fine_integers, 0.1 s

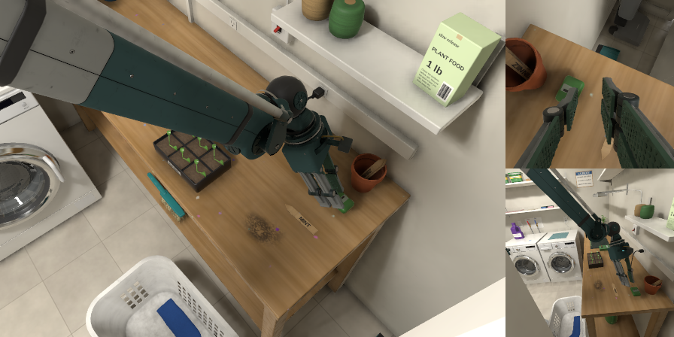R 751 635 103, 45 -16 -88, -35 -94 -1, 36. Camera 591 160 896, -4 56 -83, 100 8 0
75095,63533,10265,29214,-5382,7480,3649

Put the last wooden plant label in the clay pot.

73695,61494,8574,29396,-7773,4401,3649
